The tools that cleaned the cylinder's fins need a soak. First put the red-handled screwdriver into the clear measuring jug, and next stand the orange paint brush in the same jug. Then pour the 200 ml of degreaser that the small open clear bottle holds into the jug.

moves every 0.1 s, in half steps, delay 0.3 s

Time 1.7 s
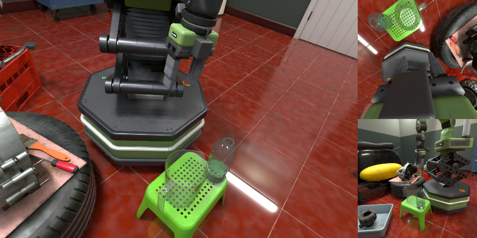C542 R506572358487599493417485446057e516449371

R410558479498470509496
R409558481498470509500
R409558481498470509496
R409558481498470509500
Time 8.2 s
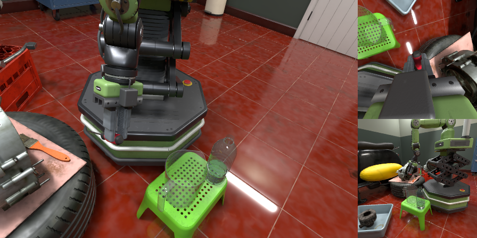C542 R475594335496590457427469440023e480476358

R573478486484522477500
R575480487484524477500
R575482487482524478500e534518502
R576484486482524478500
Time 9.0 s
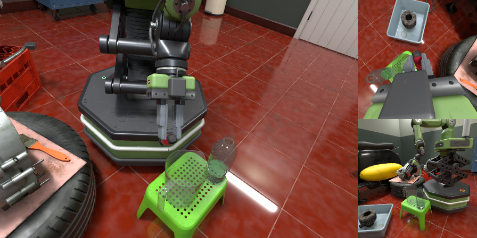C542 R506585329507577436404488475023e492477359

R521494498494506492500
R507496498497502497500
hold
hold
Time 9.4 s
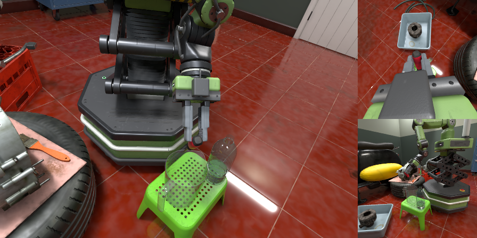C542 R519583326508569428401499489023e498483360

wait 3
R496498502
hold
R499496501
hold
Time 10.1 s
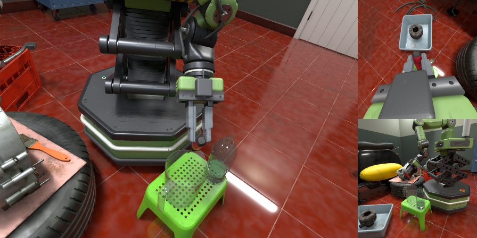C542 R520583326508568427401500489023e499484360

hold
R499520501
R499544501
R499566501
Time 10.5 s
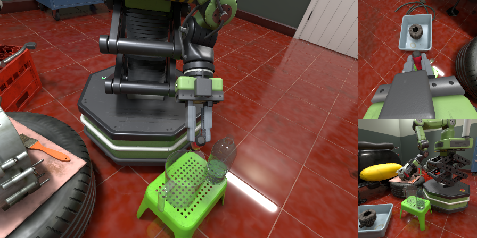C542 R520583326508568427401500489023e499484360

R499576501
R500582503
R500580503
R500574503
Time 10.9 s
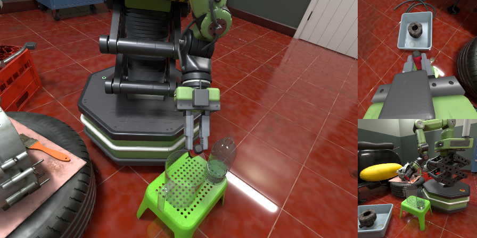C542 R520591326507568427401500490023e500491362

R500564500
R500556500
R499550501
R500536503
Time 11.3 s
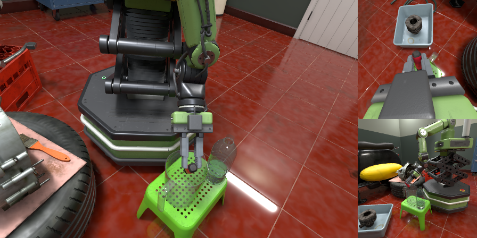C542 R520609326507568427401500490023e503506367

R499520501
R499510501
R499506501500500500511
hold
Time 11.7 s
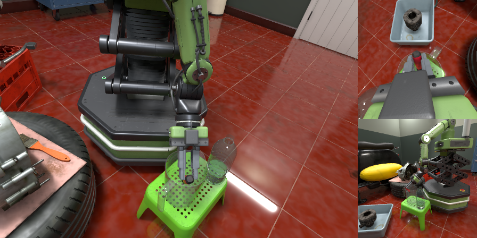C542 R520620326508568427401500489023e504516373

hold
hold
hold
hold
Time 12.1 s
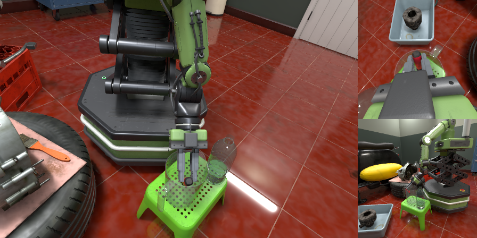C542 R520622326508568427401500490023e504519375

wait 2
R499472513
R494448527500500500503
R477440536504492504500
R459448538510484510504
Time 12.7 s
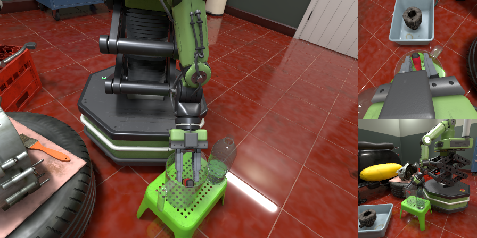C542 R520622327508568427401500490034e504518375

R442468531516478515500
R433490522516474518500
R429502521518472519500
R429502521519470518504
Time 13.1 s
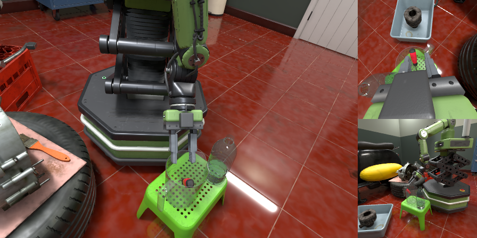C542 R514611334510572432402496482038e503506367

R429500518519470518500e494486495
R430500520519472518503
R430502520519472518500
R429504521519472518504
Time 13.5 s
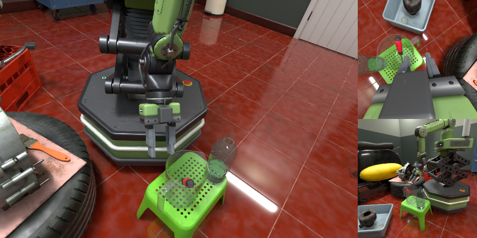C542 R499611338512582444409487461042e504500365

R424502520518472519500
R423500521518472519505
R422500520519472518500
R420502521519470518505
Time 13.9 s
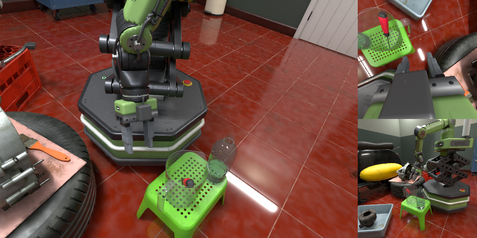C542 R484612342511590458421482441049e501499364

R417502522519470518500
R416500523518472519507
R415500522516472518500
R412500522516472518506
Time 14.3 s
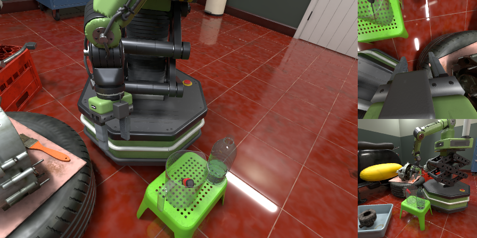C542 R468612346506596473439482423059e494501363

R413500523519472518500
R412502522518472519505e456510503
R416516520516474518500e446514505
R426530516513478515500e445526512
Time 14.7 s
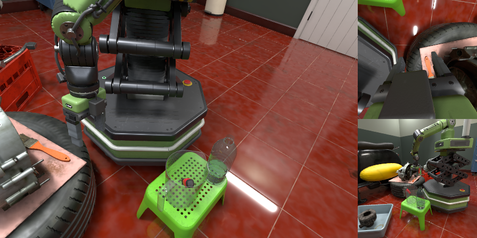C542 R449613351497599485458486410072e486503363

R452542510509488508500
R479542502
R494528500499500501500e479518511
R499510499499500501500e487502502
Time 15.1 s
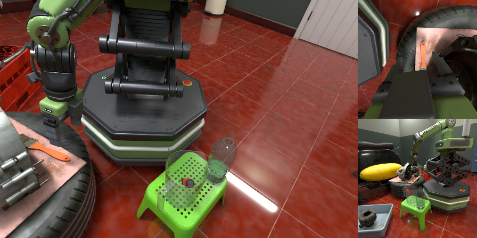C542 R433618354488599496476493403077e476507365

hold
hold
hold
hold
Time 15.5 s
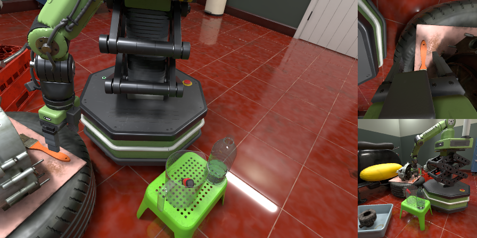C542 R431623354487599496477493403077e471511367

hold
R501498501
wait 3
R500516497497500500494
R497534494496502502490
R494544495496502502500
R493544496496502502500e464532527
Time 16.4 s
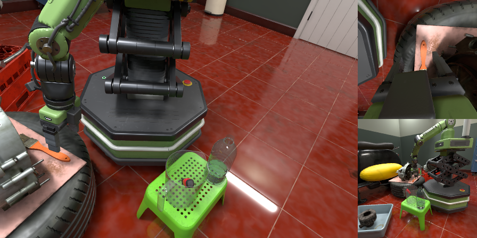C542 R432623354487599496477493403077e471511367

R494538497e453520524
R496528496e450512522
R497518497e460508517
R496510499e472504512
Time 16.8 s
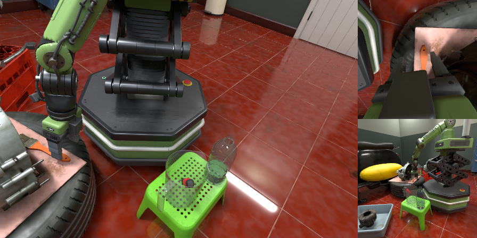C542 R431633353486599493476490404067e466518372

Re486502506
hold
hold
R501498501500500500460
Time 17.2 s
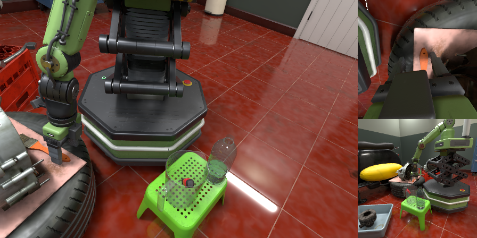C542 R430637353486599493476490404067e457520376

R501498501500500500460
R500498500499500499460
R500498500499500499460
R500498500500500500460
R500498500500500500466
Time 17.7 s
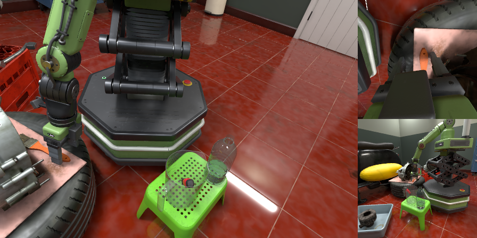C542 R430637353486599493476490404063e457520376

hold
hold
hold
hold
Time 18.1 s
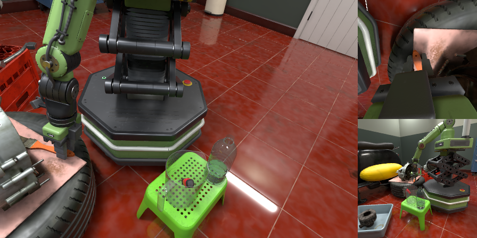C542 R430637352486599493476490404021e457520376

R503470503
R504442504
R508418500500502500500
R517412499497504497500
R534414493493510490500
